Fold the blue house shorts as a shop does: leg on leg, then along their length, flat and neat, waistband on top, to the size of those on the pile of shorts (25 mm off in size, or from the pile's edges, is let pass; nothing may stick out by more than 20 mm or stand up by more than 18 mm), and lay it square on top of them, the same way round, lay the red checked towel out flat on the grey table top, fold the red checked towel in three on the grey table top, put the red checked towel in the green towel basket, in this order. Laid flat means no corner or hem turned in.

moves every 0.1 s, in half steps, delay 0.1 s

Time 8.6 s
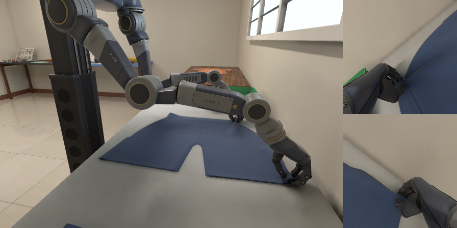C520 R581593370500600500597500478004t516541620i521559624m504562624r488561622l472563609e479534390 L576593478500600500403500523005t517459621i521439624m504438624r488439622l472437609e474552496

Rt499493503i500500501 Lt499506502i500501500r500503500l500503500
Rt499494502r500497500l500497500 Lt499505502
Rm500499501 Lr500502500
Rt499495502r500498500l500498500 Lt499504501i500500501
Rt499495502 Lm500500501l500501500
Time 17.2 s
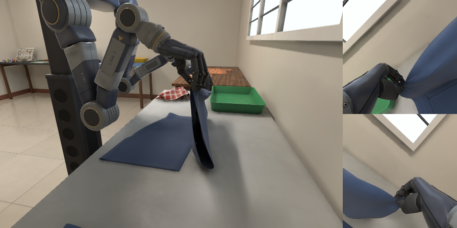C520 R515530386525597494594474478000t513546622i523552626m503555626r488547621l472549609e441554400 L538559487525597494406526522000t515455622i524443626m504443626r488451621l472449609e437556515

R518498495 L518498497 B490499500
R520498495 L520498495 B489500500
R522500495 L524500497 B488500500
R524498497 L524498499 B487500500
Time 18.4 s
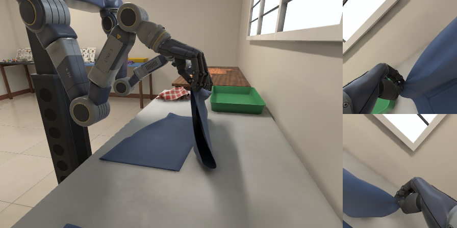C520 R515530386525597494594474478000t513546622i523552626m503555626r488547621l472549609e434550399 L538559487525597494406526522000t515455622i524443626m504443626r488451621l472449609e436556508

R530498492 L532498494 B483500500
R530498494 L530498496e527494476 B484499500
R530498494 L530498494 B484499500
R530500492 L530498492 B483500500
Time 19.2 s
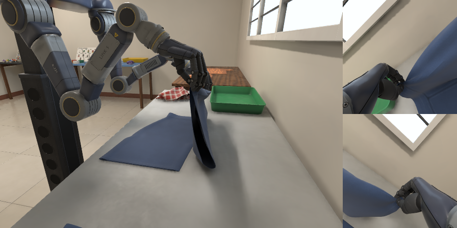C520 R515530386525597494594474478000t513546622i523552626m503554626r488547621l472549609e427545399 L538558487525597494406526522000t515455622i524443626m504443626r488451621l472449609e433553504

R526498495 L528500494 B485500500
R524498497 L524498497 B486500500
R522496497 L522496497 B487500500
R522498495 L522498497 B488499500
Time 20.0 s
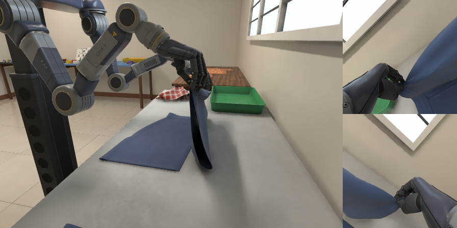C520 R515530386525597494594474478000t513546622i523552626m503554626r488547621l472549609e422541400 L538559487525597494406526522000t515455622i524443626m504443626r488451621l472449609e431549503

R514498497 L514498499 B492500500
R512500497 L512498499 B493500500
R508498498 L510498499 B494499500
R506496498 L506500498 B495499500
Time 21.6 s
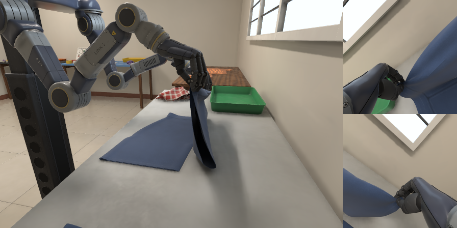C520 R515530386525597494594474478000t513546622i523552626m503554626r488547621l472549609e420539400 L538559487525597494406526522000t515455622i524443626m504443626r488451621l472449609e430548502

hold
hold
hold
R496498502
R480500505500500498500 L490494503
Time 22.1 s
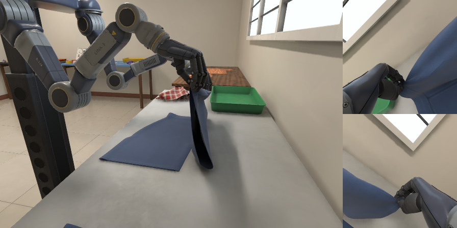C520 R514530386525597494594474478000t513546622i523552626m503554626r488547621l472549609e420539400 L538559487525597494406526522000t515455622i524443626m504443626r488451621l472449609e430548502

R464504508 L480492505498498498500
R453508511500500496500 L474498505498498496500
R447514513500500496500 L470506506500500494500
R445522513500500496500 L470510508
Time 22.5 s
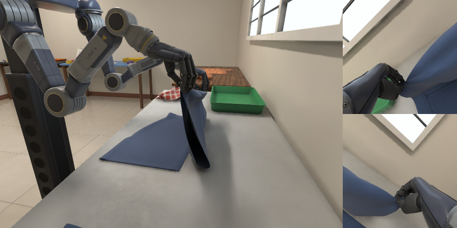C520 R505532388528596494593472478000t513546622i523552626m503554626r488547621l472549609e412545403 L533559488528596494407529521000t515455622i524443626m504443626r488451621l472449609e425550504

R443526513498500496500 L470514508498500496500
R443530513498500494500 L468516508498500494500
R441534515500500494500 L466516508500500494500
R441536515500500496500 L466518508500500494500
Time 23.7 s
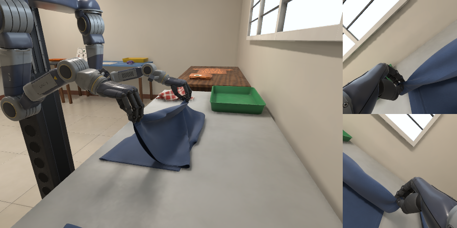C520 R469559397540591491589459479000t513546622i523552626m503554626r488547621l472549609e357554426 L514572492540591491411541520000t515455621i524443626m504443626r488451621l472449609e397557519

R453550511498500494500 L474524505500500494500
R457550510498500494500 L476524505500500494500
R459550510500500494500 L478524507498500494500
R460548508500500494500 L480524505498500494500
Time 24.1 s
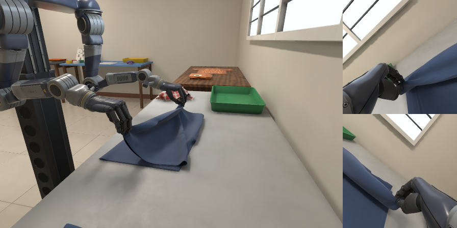C520 R459570399544589490587454480000t513546622i523552626m503554626r488547621l472549609e341546432 L509578494544589490413545520000t515455621i524443626m503443626r488451621l472449609e389556524

R464548508 L480524505500500494500
R468546508500500496500 L482522505500500496500
R472542508498500494500 L484520505500500496500
R474538505 L486518505498498496500
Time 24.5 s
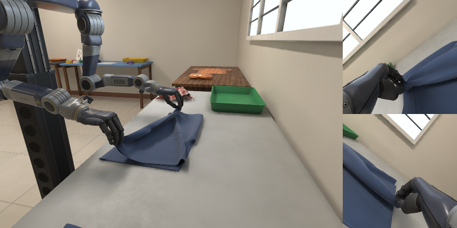C520 R453580401548587489585451480000t513546622i523552626m503554626r488547621l472549609e332541431 L505583494547587489415549520000t515455621i524443626m503443626r488451621l472449609e385555528

R478534503500500498500 L486516505
R488520503 L492508502500500498500
hold
hold
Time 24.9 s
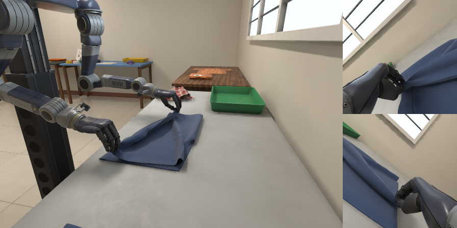C520 R450585401548587489584450480000t513546622i523552626m503554626r488547621l472549609e329539429 L504585495549587489416550519000t515455621i524443626m504443626r488451621l472449609e383554529

hold
hold
R494502500 L496500500
R490504501498500498500 L496502502500500498500
R486506501 L494504502
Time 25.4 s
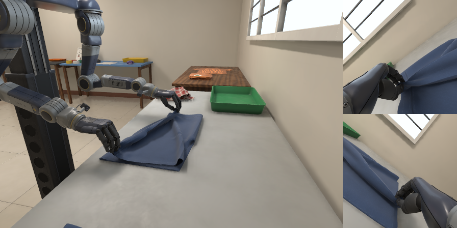C520 R449585401549587488584450480000t513546622i523552626m503554626r488547621l472549609e328539429 L504586495549586489416550519000t515455621i524443626m504443626r488451621l472449609e382554529

R484506501500500498500 L494506502500500498500
R484508501500500498500 L494506502
R484510501500500498500 L494506504500500498500
R484508499500500498500 L494506504498500496500
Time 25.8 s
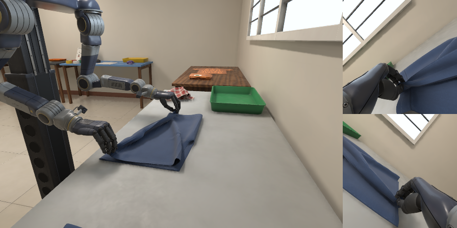C520 R446587402550586488584449480000t513546622i523552626m503554626r488547621l472549609e326537427 L502587495550586489416551520000t515455621i524443626m504443626r488451621l472449609e381554530

R484508499498500498500 L494506504
R486508501498500498500 L494504504
R488506501500500498500 L494504502
L498502502500498498500
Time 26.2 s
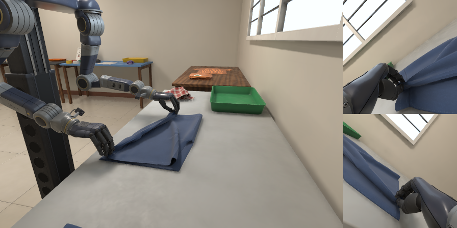C520 R444589402551585488583447481000t513546622i523552626m503554626r488548621l472549609e323535425 L501588495551585488417552519000t515455621i524443626m504443626r488451621l472449609e380553530

hold
L500498502
hold
Ri496480491m502488494 Lt505474486i496521491
R498498498500500502500t505515492i497490495m502496496r499507502l498507501 L500496502502500504500t503485493i497512495m501505497r499493501l499493501
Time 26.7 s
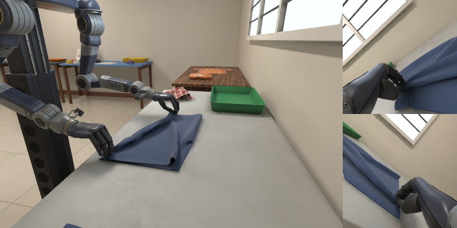C520 R444589402552585488583447481000t513546622i523552626m503554626r488548621l472549609e323535425 L501589495552585488417553519000t515455621i523442626m504443626r488451621l472449609e379553530

R498496498500500506500t503490501i499512500m501512499r499518502l498517502 L498492502502500506500t501510501i498494499m500491499r500485501l498482502
R498492498501500510500t502471503i499520500m501521500r500528501l500528500 L500490502502500508500t501527503i499482499m501486499r499474501l500475501
R500490500503500510500t503468503i499522499m501518499r500521499 L500490502503500510500t501531503i498482499m500481499r501481500l501480499
R502490502503500510500i499517499m500514500r501510498 L498490500501500510500t500525502i499484500
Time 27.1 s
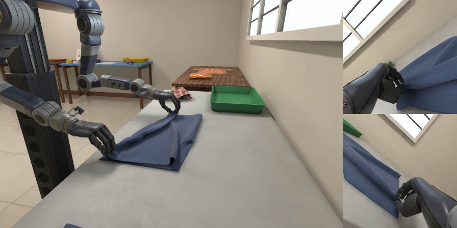C520 R443588402546588489586452480032t515524624i522570626m504572626r487572623l471574610e324535428 L501587496546588490414548520032t515476624i521428625m504429625r487428622l471426611e381554530

R502492502503500510500t500491500i499508500m500506500r501506499l501506499 L496492500503500510500t500510500i500494500m500493500r501494499l501494499
R500494500502500508500t500499500i500502500 L498490498503500510500t500501500
R500494500502500508500l501502500 L498492498500500508500
hold
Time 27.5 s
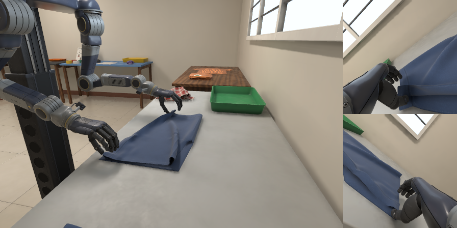C520 R444587402540591491589459479047t515515624i521578625m504578626r488578622l472580609e326537431 L501586496540591491411541520048t515485624i521422625m504422625r488422622l472420610e383554529

hold
R498498500
hold
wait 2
R502502502500498506500 L500500500502500508500
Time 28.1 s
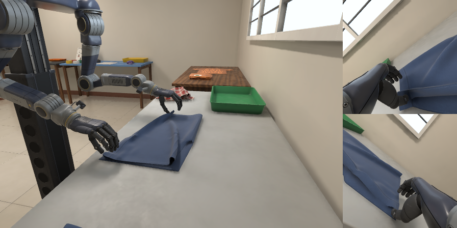C520 R444586402540591491589459479047t515516624i521578625m504578626r488578622l473580609e327537431 L501585496540591491411541520047t515484625i521422625m504422625r488422621l472420610e383554529

R504502504503498514500e525514525 L502502500505500516500
R504502502505500520500 L504502498505500520500
R504504504505500524500 L502504496505500524500
R506504504506500528500 L502504496505500526500
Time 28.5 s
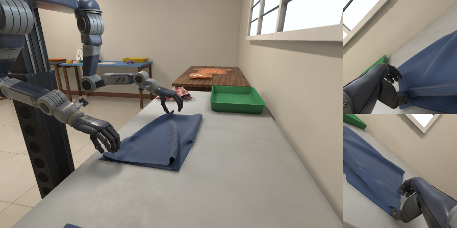C520 R444588403526596494594473479047t515516624i521578625m504578626r488578622l473580609e333541436 L501587495526596494406526521047t515484625i521422625m504422625r488422621l472420610e389556525

R506506502508500528500 L504504498506500528500
R506506502508500528500 L504504498506500530500
R506504504506500530500 L502504496508502528500
R504504504506500528500 L502504496507502526500
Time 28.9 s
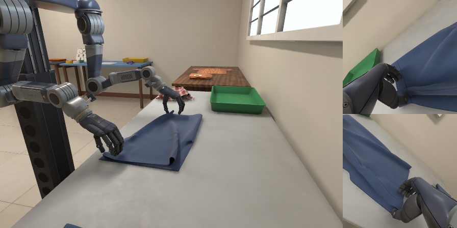C520 R445589403504600499597496478047t515516624i521578625m504578626r488578622l473580609e345548434 L501588495504600499403505522047t515484625i521422625m504422625r488422621l472420610e400556518

R504506504505500524500 L502506498505500526500
R504504504505500522500 L502504498503500522500
R502502502505500518500 L500502498503500516500
R494500502503500510500 L494500500503500510500
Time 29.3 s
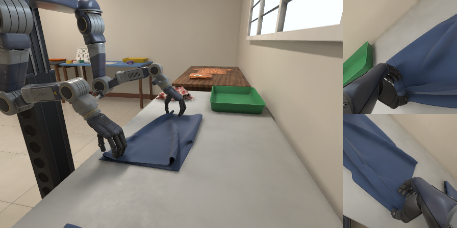C520 R446590404488599503597513478047t515516624i521578625m504578626r488578622l473580609e354552429 L501589495488599502403488522047t515484625i521422625m504422625r488422621l472420610e409555513

R488500505 L488498503
R484500505 L484498505
R482498503 L480498503
R480498505 L478498503
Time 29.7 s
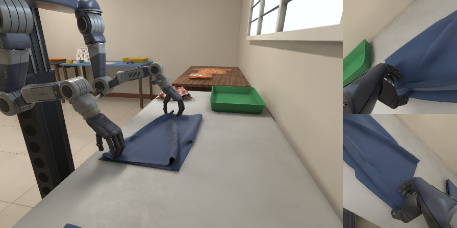C520 R443590405486599503596514478047t515516624i521578625m504578626r488578622l473580609e352552430 L498589495486599503404486522047t515484625i521422625m504422625r488422621l472420610e407556514

R478500505 L478498505
R476500505 L476498505
R476500505 L474498505
R474498505 L474498505
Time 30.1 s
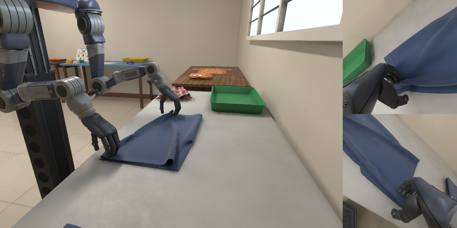C520 R438590406486599503596514478047t515516624i521578625m504578626r488578622l473580609e347549432 L493589496486599503404486522047t515484625i521422625m504422625r488422621l472420610e402556516

R472498506 L472498506
R474498505 L472496506
R474496505 L472496506
R478494505 L474496505
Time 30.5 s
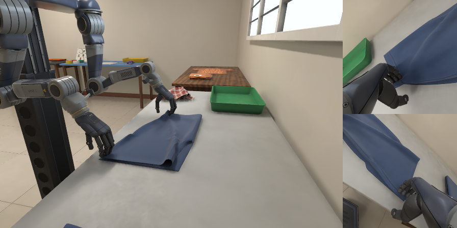C520 R432590407486599503596514478047t515516624i521578625m504578626r488578622l473580609e342546435 L487588498486599503404486522047t515484625i521422625m504422625r488422621l472420610e397556519

R484494503 L478492505
R488492503 L484490505
R490486503 L488488503
R490482503 L490484503
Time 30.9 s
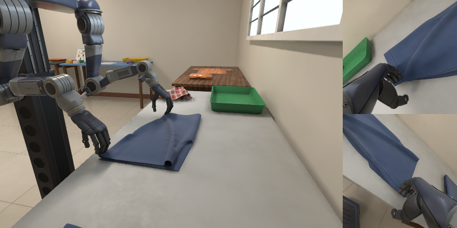C520 R430588408487599503596514478047t515516624i521578625m504578626r488578622l473580609e339544436 L484586498486599503404486522047t515484625i521422625m504422625r488422621l472420610e394556521

R492480500 L490480503
R496480500 L492480502
R496484502 L494484500
R498490500 L498490500
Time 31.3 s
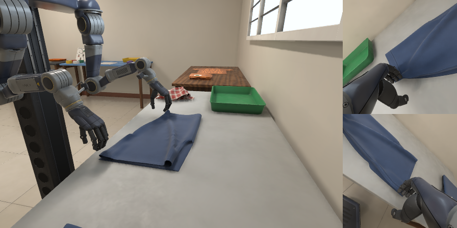C520 R429584408487599503596514478047t515516624i521578625m504578626r488578622l473580609e339544437 L482582499486599503404486522047t515484625i521422625m504422625r488422621l472420610e394556521

R498498500
hold
hold
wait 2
R512490501500500498500t500503500i500499500m500499500r500498500l500497500 L496494500500504498500t500505500i500495500m500495500r500495500l500495500
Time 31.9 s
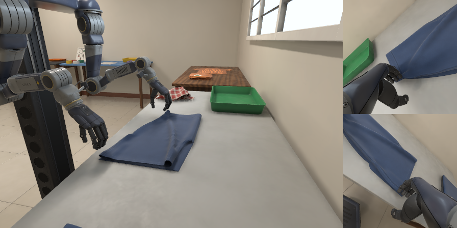C520 R429584408486599503596514478047t515516624i521578625m504578626r488578622l473580609e339544436 L482582499486599503404486522047t515484625i521422625m504422625r488422621l472420610e395556521

R524482503t500510499i500496500m500497499 L496490502500508498500
R532478504498500496500t500503500i500499500m500499500 L494488504500512498500
R538478506t500510498i500495499m500496499 L494486504500514496500
R544478506500500496500t500496500i499500500m500499500 L492484504500514496500
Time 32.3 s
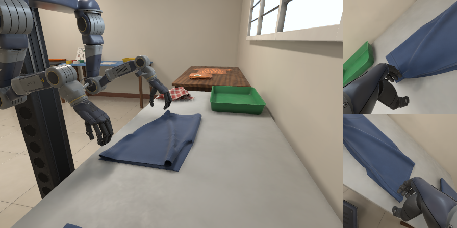C520 R436579409488599502597512478038t515522624i521575625m504576625r488576622l473578609e346549432 L481580500488599504406488530056t515489625i521417625m504417625r488417621l472415610e394556521

R548478505500500494500i500500501 L492484504498516496500
R550480507500500494500i500502501 L492484506498516496500
R555484509500500496500 L490486509500516498500
R559490509498500496500 L490488509500518498500
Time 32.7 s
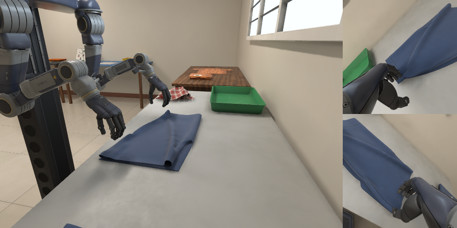C520 R448575410492600502597508477042t515519624i521575626m504575625r488576622l473578609e357554425 L480577501491600504410490542057t515489625i521417625m504417625r488417621l472415610e393556521

R563496508498502494500 L490488507498520496500
R567500510 L488490509498522496500
R571500512500502496500 L489492511500522494500
R573500514500502496500 L491492511500520494500
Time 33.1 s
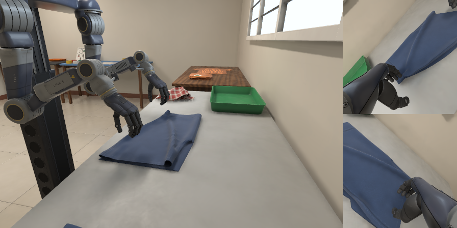C520 R464575412495600501597505476042t515518624i521575626m504575625r488576622l473578609e371556418 L478575503495600505418494556057t515489625i521417625m504417625r488417621l472415610e392556521

R573502514500504494500 L491492513500520496500
R571504512 L491492513500522496500
R567504512500502496500 L489492513500522496500
R563504510498502494500 L489494513500520496500
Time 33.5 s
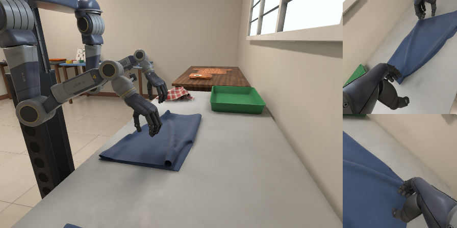C520 R480576415497600501597503474042t515518624i521575626m504575625r488576622l473578609e385556412 L477573506499600505428496569057t515489625i521417625m504417625r488417621l472415610e393556520

R557504509498502494500 L491496513500518496500
R548506507500502496500 L491496513500518496500
R542512506500504498500 L491496513500516496500
R536520504500504498500 L491498511500516496500
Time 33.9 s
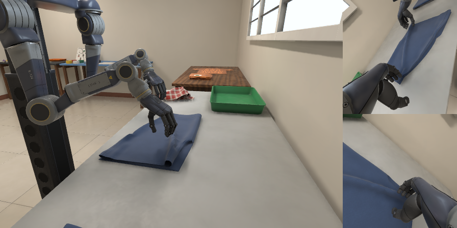C520 R492578417499600500596501472042t515518624i521575626m504575625r488576622l473578609e394554410 L475572508503600504438499578057t515489625i521417625m504417625r488417621l472415610e393556520

R530528504500504498500 L493498510500514498500
R524532503 L493498510500512498500
R520528501500502498500 L492498506500512498500
R510516501
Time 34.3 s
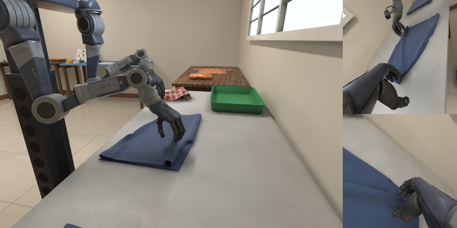C520 R498585417500600500595500470042t515518624i521575626m504575625r488576622l473578609e398553410 L474572510506600504446500584057t515489625i521417625m504417625r488417621l472415610e394556519

hold
hold
hold
hold
hold
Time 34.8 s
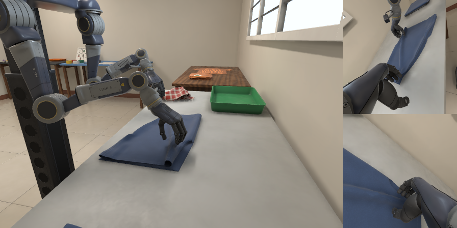C520 R499585418500600500595500470042t515518624i521575626m504575625r488576622l473578609e398553410 L474572510506600504447500585057t515489625i521417625m504417625r488417621l472415610e394556519

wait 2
R498504500
R498510500
R496514500
R496516500
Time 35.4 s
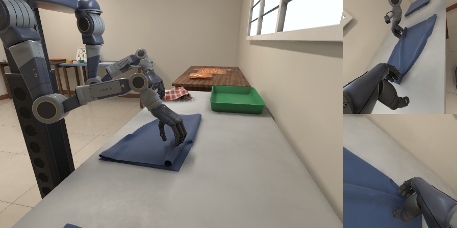C520 R498588418500600500595500470042t515518624i521575626m504575625r488576622l473578609e398553410 L474572510506600504447500585057t515489625i521417625m504417625r488417621l472415610e394556519

R496518500
R496518500
R498514500
R498510498500502500500
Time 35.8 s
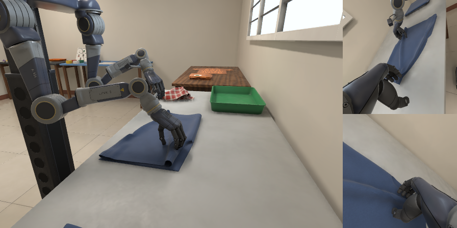C520 R498592418500600500595500470042t515518624i521575626m504575625r488576622l473578609e396553411 L474572510506600504447500585057t515489625i521417625m504417625r488417621l472415610e394556519

R498506500
hold
Rr499500500
Rt500500501m500501501
hold
Rt500493501i500507500m500509501r500507500l500506500
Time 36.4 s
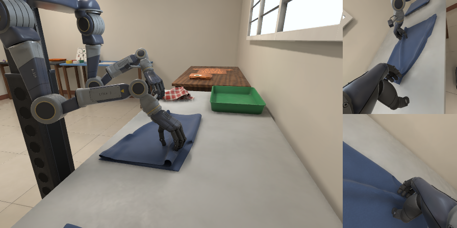C520 R498592418500600500595499469041t515518625i521575626m504575625r487576622l473578609e396553411 L474572510506600504447500585057t515489625i521417625m504417625r488417621l472415610e394556519

Rt500490500i500510499m500511500r500508500
Rt500489500i500510499m500512500l500506500
R498502498t500491499i500508499m501508500l500503500
Rm501506500
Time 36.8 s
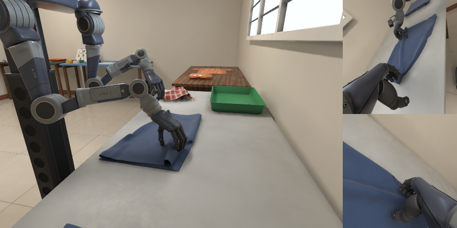C520 R498592418500600500595500469059t515510625i521582625m504585625r487583622l472585609e396553411 L474572510506600504447500585057t515489625i521417625m504417625r488417621l472415610e394556519

hold
Rt500498500i500503500m500504500r500499500
Rt501507500i500497501m499499500r501496500l500496500
Rt501513500i500493501m499496500
Rt501519499i500490500m500494500
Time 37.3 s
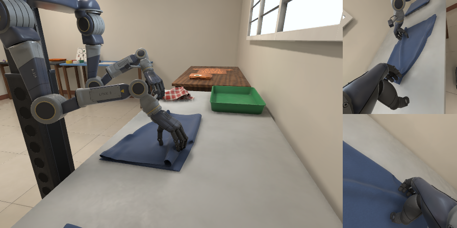C520 R498592418500600500595500469061t515509624i521583625m504588625r487581622l472583610e396553411 L474572510506600504447500585057t515489625i521417625m504417625r488417621l472415610e394556519

Rm500495500r500498500l500499500
Rt500509499i500494499m500495500r500496500l500496500
Rt500501500i500499500m500498500r500498500l500498500
Rt500491501i500506501m500502500r500504500l500505500
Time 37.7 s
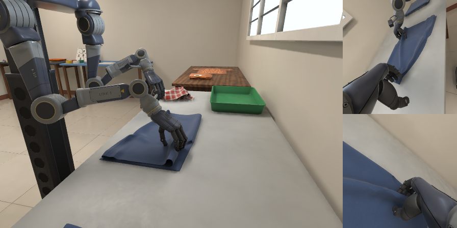C520 R498592418500600500595500469038t516524623i521574625m504582625r488578622l472579610e396553411 L474572510506600504447500585057t515489625i521417625m504417625r488417621l472415610e394556519

Rt499482501i500513501m500507500r500511500l501509500
Rt499481500i500514500m500508500r500512500l501509499
Rt499483500i500513500m500507501
Rt500487499i500511499m500505500l500503499
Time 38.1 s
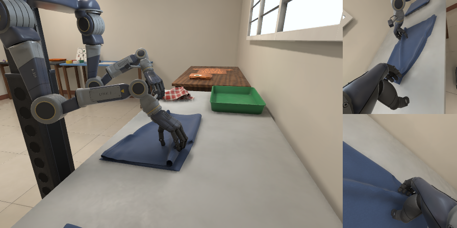C520 R498592418500600500595500469062t515509624i521584625m504588625r488588622l473588609e396553411 L474572510506600504447500585057t515489625i521417625m504417625r488417621l472415610e394556519

Rt500490499i500510499l500501500
Rm500502500
Rl500501500
Rt501506501i500498500m500499500r500495500l500497500
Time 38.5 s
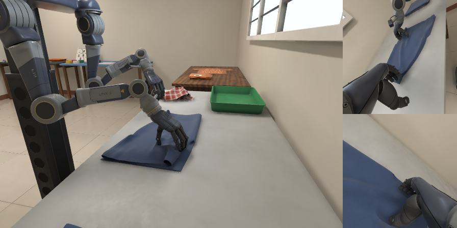C520 R498592418500600500595500469078t515498623i521591625m504592625r488590622l473590609e396553411 L474572510506600504447500585057t515489625i521417625m504417625r488417621l472415610e394556519

Rt501513501i500494500m500497500
Rt501519501i500491501m500495500
Ri500492500m500495500r500497500l499499500
Ri500494500m500494500r500496500l500496500
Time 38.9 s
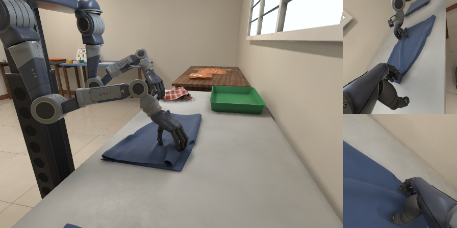C520 R498592418500600500595500469061t515511625i521585625m504589625r488585622l473587609e396553411 L474572510506600504447500585057t515489625i521417625m504417625r488417621l472415610e394556519

Ri500495500m500494500r500494500l500494500
Ri500495500m500494500r500493500l500493500
Rm500495500r500494500l500495500
Ri500497500m500496500r500495500l500496500
